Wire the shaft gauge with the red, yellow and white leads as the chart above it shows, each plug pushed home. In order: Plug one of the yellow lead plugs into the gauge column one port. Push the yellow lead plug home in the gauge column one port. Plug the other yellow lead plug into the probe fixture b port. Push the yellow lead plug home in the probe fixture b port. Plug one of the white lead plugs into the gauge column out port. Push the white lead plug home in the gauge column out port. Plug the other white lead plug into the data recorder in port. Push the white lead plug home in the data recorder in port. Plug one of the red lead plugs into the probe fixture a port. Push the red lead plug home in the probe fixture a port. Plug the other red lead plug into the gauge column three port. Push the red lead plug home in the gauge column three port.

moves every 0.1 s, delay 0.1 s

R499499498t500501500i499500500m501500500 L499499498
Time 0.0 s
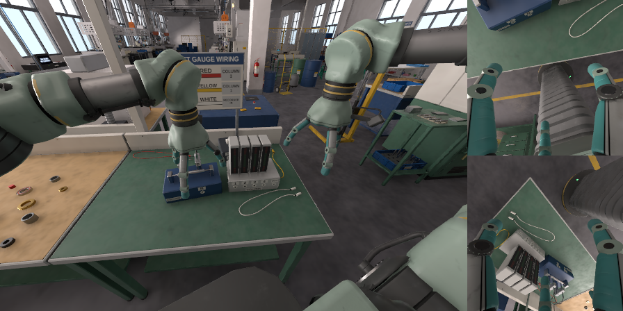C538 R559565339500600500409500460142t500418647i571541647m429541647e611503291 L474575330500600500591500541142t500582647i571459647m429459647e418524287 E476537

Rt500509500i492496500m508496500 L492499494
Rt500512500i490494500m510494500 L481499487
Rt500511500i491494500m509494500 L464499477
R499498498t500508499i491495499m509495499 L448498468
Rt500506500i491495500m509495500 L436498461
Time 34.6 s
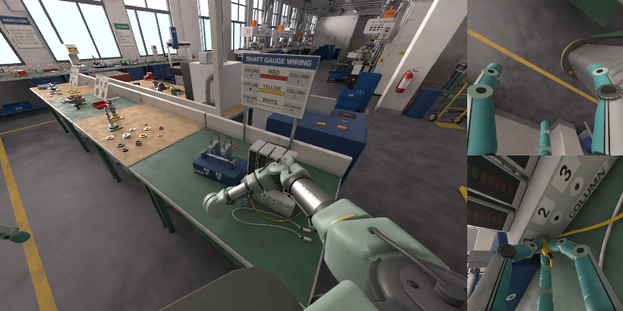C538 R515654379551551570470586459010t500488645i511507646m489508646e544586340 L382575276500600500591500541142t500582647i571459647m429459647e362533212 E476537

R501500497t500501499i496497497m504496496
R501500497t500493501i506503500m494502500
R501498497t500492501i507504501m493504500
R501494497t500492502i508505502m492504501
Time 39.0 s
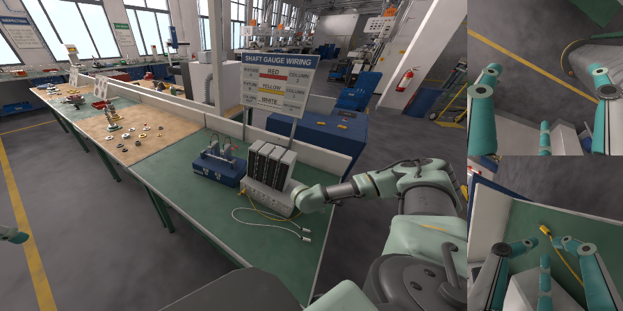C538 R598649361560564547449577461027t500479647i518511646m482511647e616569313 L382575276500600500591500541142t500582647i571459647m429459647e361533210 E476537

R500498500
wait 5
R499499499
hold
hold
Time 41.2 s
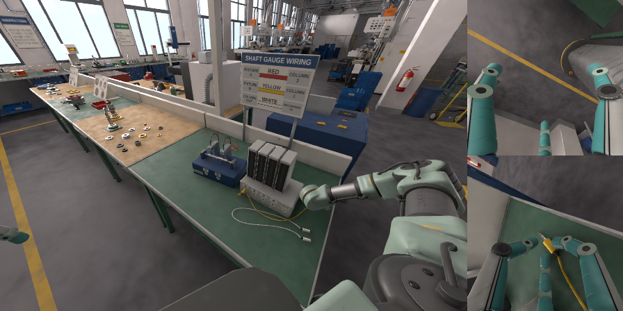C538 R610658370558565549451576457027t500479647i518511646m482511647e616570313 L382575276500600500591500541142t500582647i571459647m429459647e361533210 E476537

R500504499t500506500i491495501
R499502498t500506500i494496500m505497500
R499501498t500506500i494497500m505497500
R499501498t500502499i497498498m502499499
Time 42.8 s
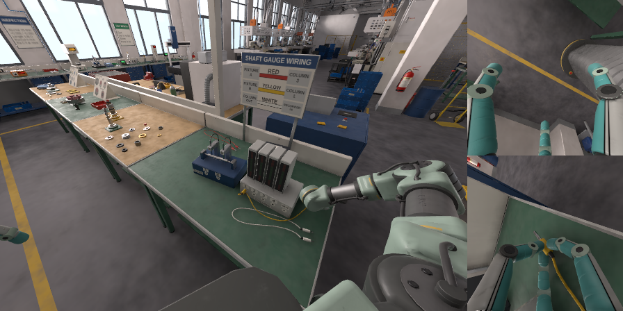C538 R610657370558565550451576457010t500490645i512505646m486505646e616570312 L382575276500600500591500541142t500582647i571459647m429459647e361533210 E476537

hold
hold
hold
hold
R495487492501498500500
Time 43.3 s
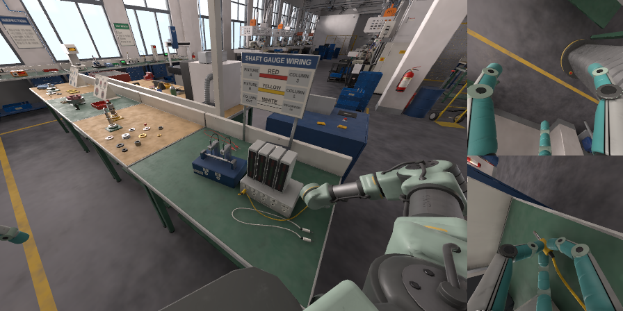C538 R610655370558565550451576457010t500490644i512505646m486505646e618569311 L382575276500600500591500541142t500582647i571459647m429459647e361533210 E476537

R488476483501495499500m509499496
R476461471501493499500i490498496
R466452462500492500500
R454452456
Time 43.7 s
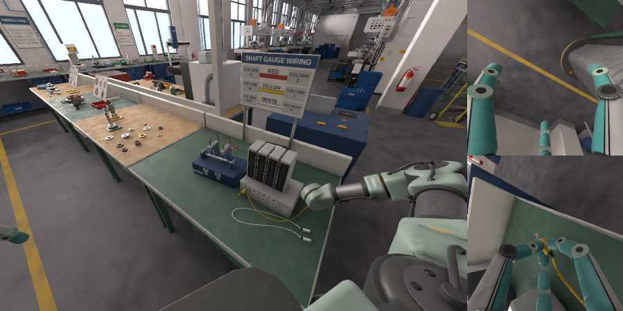C538 R607651366556564552453577456010t500490644i512505646m486505646e620567308 L382575276500600500591500541142t500582647i571459647m429459647e361533210 E476537

R444458454499498501500
R434469456498501502500e471502534
R427478460498503502500e453503553
R421488467498503502500
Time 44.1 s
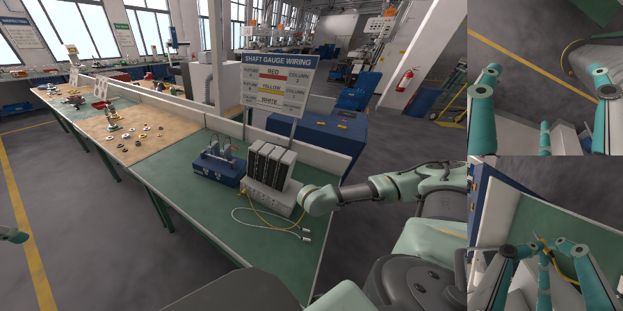C538 R594639356554565554454576454010t500490644i512505646m486505646e620565309 L382575276500600500591500541142t500582647i571459647m429459647e361533211 E476537

R418494474498502501500
R415498481498500501500
R413499488499497500500
R413498494500495499500
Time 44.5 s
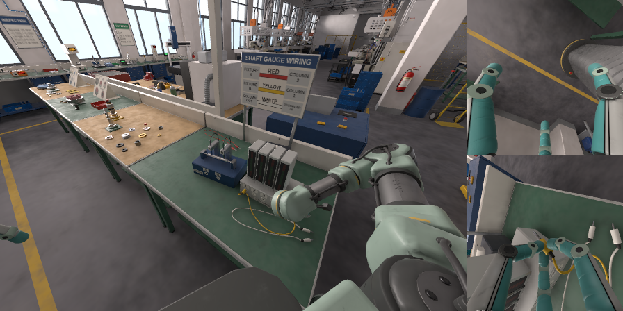C538 R568635345553568551451573453010t500490644i512505646m486505646e599566328 L382575276500600500591500541142t500582647i571459647m429459647e361532210 E476537

R413496499501492499500
R414494504502491499500e403492525
R415492509502489499500i489499495
R416490515502488498500e422492508
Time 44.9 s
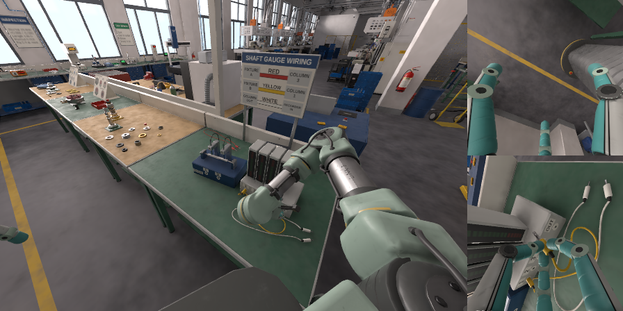C538 R542635345550567555455574450010t500490644i512505646m486505646e567562342 L382575276500600500591500541142t500582647i571459647m429459647e362533210 E476537

R417489520502487498500m510498496
R419489525502488499500t500500501
R420490530502488499500m510499496e448504496
R423493536502490499500e457511495
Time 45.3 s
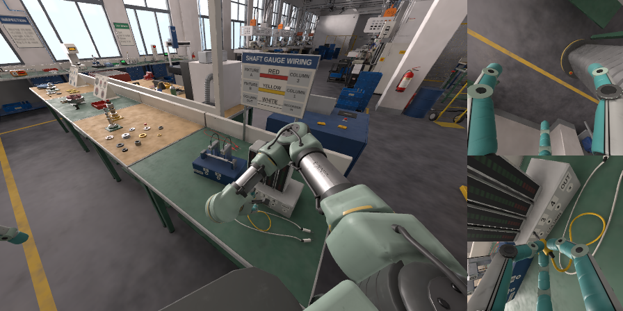C538 R517632351544565562463576447010t500490644i512505646m486505646e545560344 L382575276500600500591500541142t500582647i571459647m429459647e362533210 E476537

R425497541502491499500t500500499e461522493
R428503545e464537490
R432509549502495500500e466546487
R440521551
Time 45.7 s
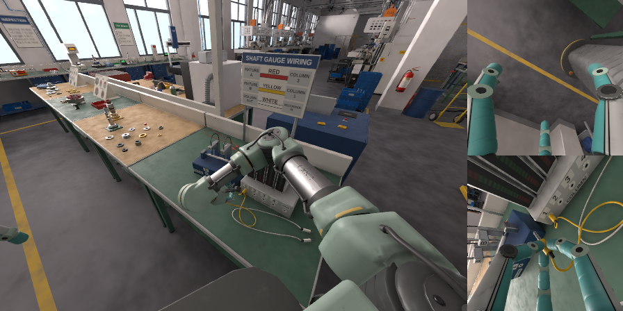C538 R496631361540563567469578445010t500490645i512505646m486506646e532564342 L382575276500600500591500541142t500582647i571459647m429459647e362533210 E476537

R449532551501497501500t500502499i492497496m509498496
R464542545499496501500
R479547537498495502500
R491544527498495502500t500501500i491498496
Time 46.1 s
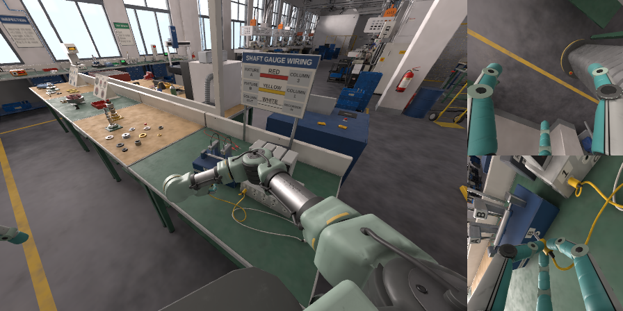C538 R477637376538563568470578445010t500490644i512504646m486506646e521579336 L382575276500600500591500541142t500582647i571459647m429459647e362533210 E476537

R498537519499495502500
R501524511i490499496m508497496
hold
hold
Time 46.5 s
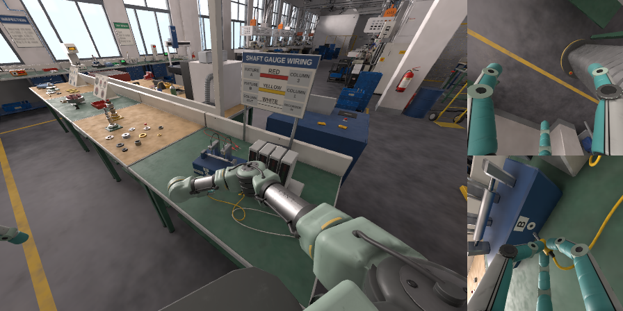C538 R473651385534565568472576442009t500490644i512504646m486506646e518587333 L382575276500600500591500541142t500582647i571459647m429459647e362533210 E476537

hold
hold
R502499499i490500496
hold
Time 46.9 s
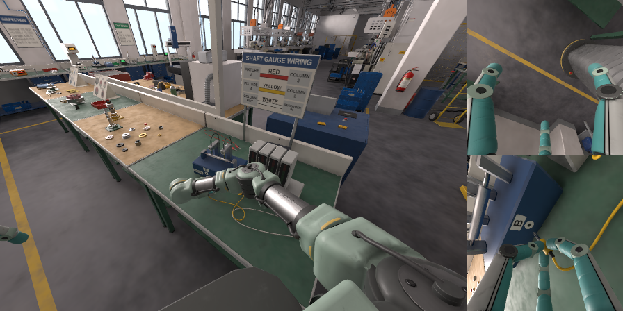C538 R473652386533565569472576442009t500490644i512504646m486506646e518588333 L382575276500600500591500541142t500582647i571459647m429459647e362533210 E476537

hold
R503499499
hold
R504499499
R503498499
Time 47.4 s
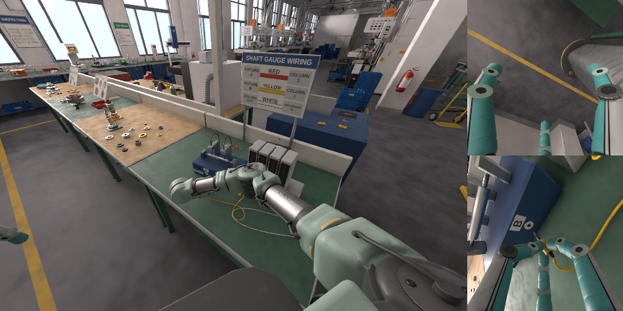C538 R473653386533565569472576442009t500490644i512504646m486506646e518588333 L382575276500600500591500541142t500582647i571459647m429459647e362533210 E476537

hold
hold
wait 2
R501497500499500501500
Ri490500496
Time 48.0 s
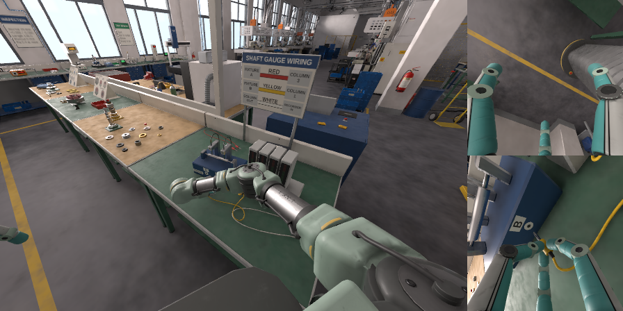C538 R474653386533565569472576442009t500490644i512504646m486506646e519588333 L382575276500600500591500541142t500582647i571459647m429459647e362533210 E476537

hold
hold
Rm509498496
hold
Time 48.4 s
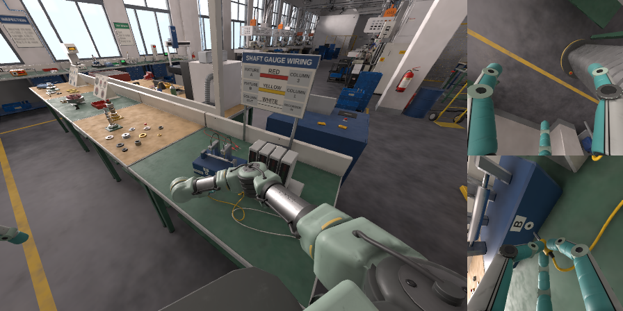C538 R473652386533566568471575441009t500490644i511505646m485506646e519588333 L382575276500600500591500541142t500582647i571459647m429459647e362533210 E476537

hold
R504499504502503499500
R506499508503505499500
R507499510503505499500
R507499510502504499500
R506499509
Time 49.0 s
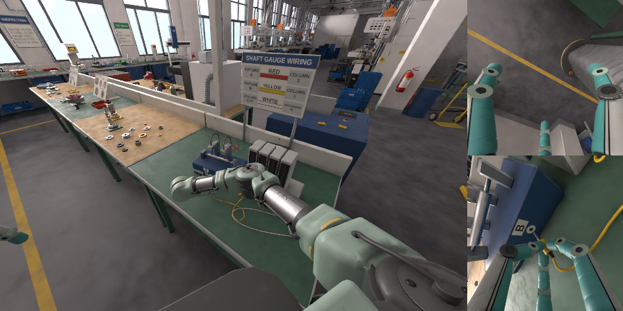C538 R475652388536564568470577444009t500490644i511505646m485506646e518588332 L382575276500600500591500541142t500582647i571459647m429459647e362533210 E476537

R505500508
R505500508
R506499509m510498496
R506498508
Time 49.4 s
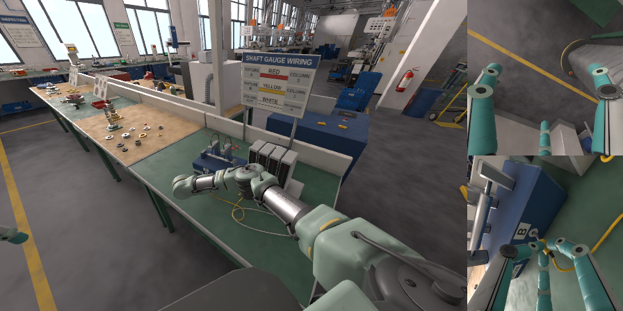C538 R476653391538563568470578445009t500490644i511505646m485506646e517588332 L382575276500600500591500541142t500582647i571459647m429459647e362533210 E476537

R506498507
R505498504m509498496
hold
hold
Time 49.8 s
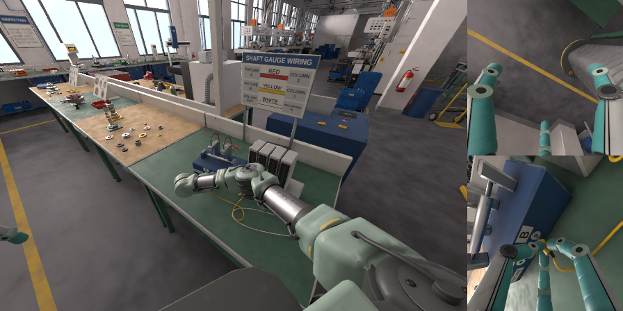C538 R477653393538563568470577445009t500490644i511505646m486506646e517588332 L382575276500600500591500541142t500582647i571459647m429459647e362533210 E476537

hold
Ri493500497m507498497
Ri498500499m502499499
Rt500499500i501500500m499500500
Rt500497500i502501500m498501500
Rt500496500i503501500m497502500
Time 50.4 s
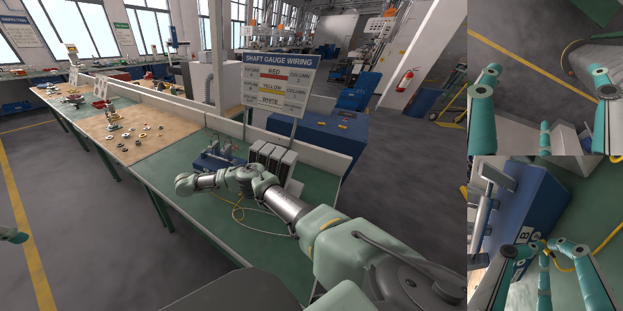C538 R477653393537563568470577445011t500491644i512506646m484507646e517588332 L382575276500600500591500541142t500582647i571459647m429459647e362533210 E476537

hold
hold
Rt500497501i502502500m501500500
R501499498501500500500t500496502m502500500
R500501497504499498500t500496502i501502500m502501500
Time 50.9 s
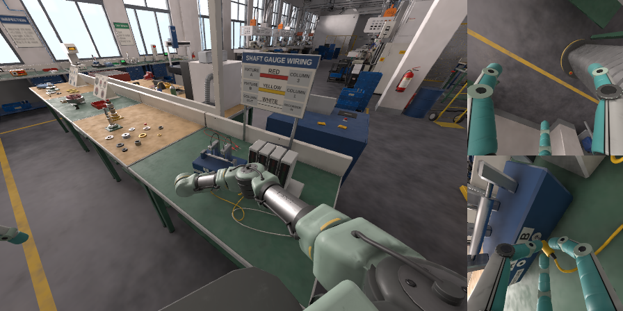C538 R477653393538563568470578445018t500486644i515507646m482509646e517588332 L382575276500600500591500541142t500582647i571459647m429459647e362533210 E476537

R499504497509499496500t500497501
R499506496511499494500t500498501
R499507496512499494500i500501500
R500505496509499495500
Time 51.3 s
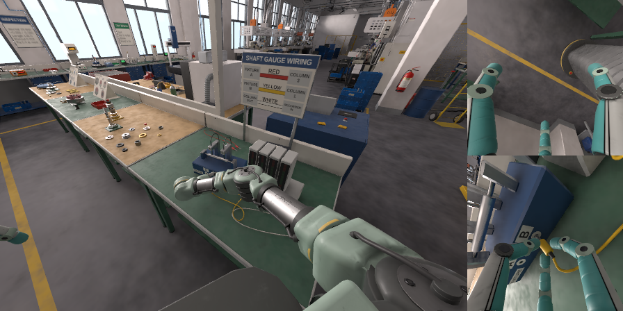C538 R477654393539558572472582449021t500482646i516509646m484509646e515590331 L382575276500600500591500541142t500582647i571459647m429459647e362533210 E476537

Rt500504500i497499500m503498500
R502499498t500505500i496498500m504498500
R502498499t500501500m504498500
Rt500499499i496498500m504498500
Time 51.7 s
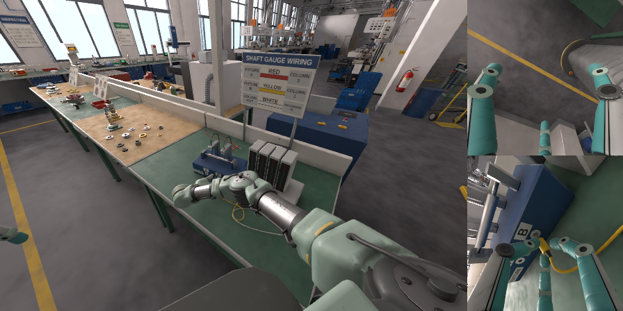C538 R476655393541550576477587456018t500483647i514508646m485508646e513593328 L382575276500600500591500541142t500582647i571459647m429459647e362533210 E476537

Ri496498500m504497500
Rt500510496i492495495m509495495
Rt500518492i482490488m518490488
Rt500524488i475486481m525486481
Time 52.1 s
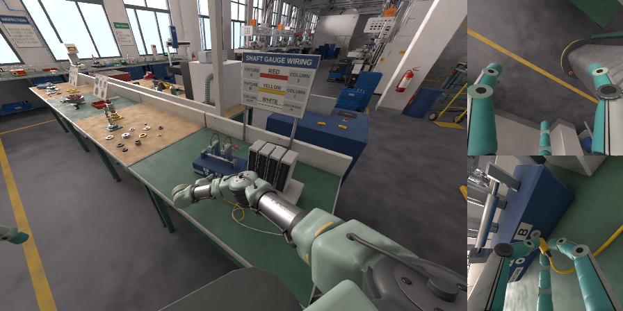C538 R476655393541550576477587456014t500482646i512507647m488507647e513593328 L382575276500600500591500541142t500582647i571459647m429459647e362533210 E476537

hold
Rt500520489
hold
R502499499
hold
R502498500
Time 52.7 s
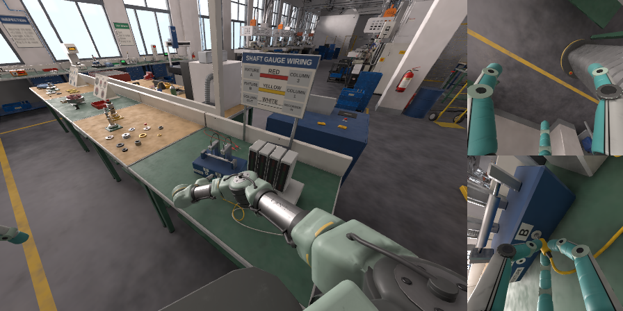C538 R476654393541550577477587456011t500486646i511507646m489507646e513593328 L382575276500600500591500541142t500582647i571459647m429459647e362533210 E476537

R503498501
R505498505
R508499510
R510499515
R512500517
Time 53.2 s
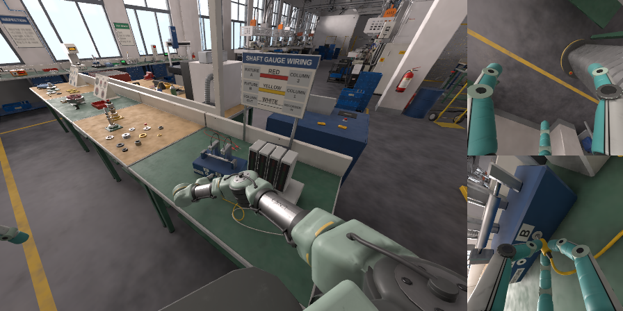C538 R477654394541550577477587456010t500486645i511507646m489507646e513593329 L382575276500600500591500541142t500582647i571459647m429459647e362533210 E476537

R511500516
R512500516
R512501516t500518491i477486483
Rt500519490i477485482m523485482
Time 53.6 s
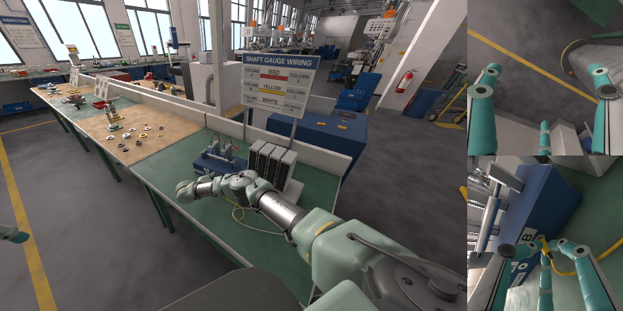C538 R478654398540550577477587456010t500487645i511508646m490508646e513593330 L382575276500600500591500541142t500582647i571459647m429459647e363533212 E476537

R506501504
R503501498t500514493i482488488m517488488
R502500496t500505498i493496497m506496497
R502500495t500499500i501500500m499500500
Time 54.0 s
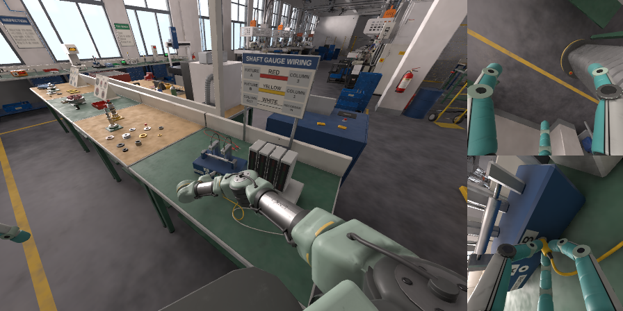C538 R479654399541550577477587456011t500487645i511508645m489508646e513593329 L382575276500600500591500541142t500582647i571459647m429459647e362532212 E476537

R502499495t500498500i502501500m499501500
R502498496t500497500i503502500m498502500
R501494496t500497500i503502500m498502500
R501488496t500498499
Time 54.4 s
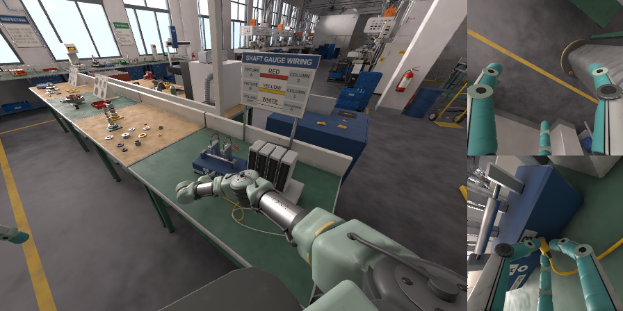C538 R479654397541550577477587456017t500483646i513509646m487509646e514593329 L382575276500600500591500541142t500582647i571459647m429459647e362532210 E476537

R499481494
R498476491t500501499
R494472485497500502500t500501500m501500499
R491471479493500504500i501500500m499500499
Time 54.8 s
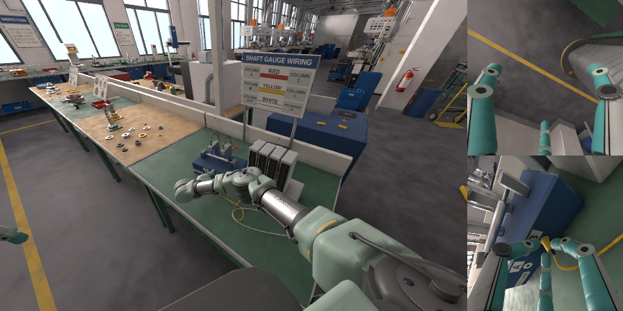C538 R478650395541550576477587456021t500482645i515510646m485511646e515591330 L382575276500600500591500541142t500582647i571459647m429459647e362533210 E476537

R487473472490500505500t500498501i502500500m498500500
R486478469488500506500m497500501
R488483473490500505500t500497502i502500501e499487504
R491489480492500504500t500498501
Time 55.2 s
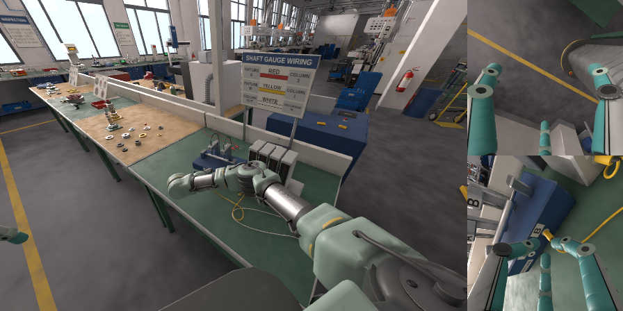C538 R474643389538558572473582449023t500481645i517510646m484511646e518587333 L382575276500600500591500541142t500582647i571459647m429459647e362533210 E476537

R496493488m499500500
Rt500499500
hold
hold
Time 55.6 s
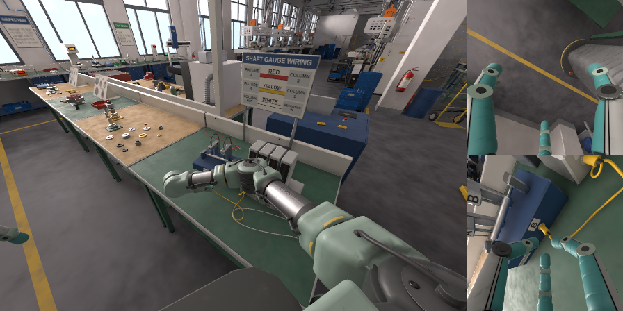C538 R472641384536564568470577443026t500479646i518511647m482511647e518584334 L382576276500600500591500541142t500582647i571459647m429459647e362533210 E476537

hold
B501500500
B505502500
B510505500
B517508500
